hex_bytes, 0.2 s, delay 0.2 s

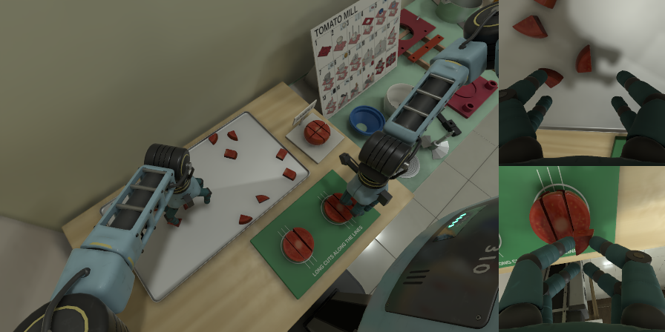R 294 619 185, 17 97 -15, 85 -7 51, 15, tips 19 -15 131, 19 16 131, -19 9 129, -19 -10 129. L -152 653 190, -2 100 -9, 79 7 60, 80, tips 18 48 131, 19 -48 131, -19 -47 131, -19 48 131. Base. Camera 1554, 2 90 43, 100 -2 0

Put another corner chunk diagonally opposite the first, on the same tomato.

8027FF810800800800FFB80080080080080080080080080080080080080480C8148007FE81A5B58007A58008008558008008528008007B7802800800800
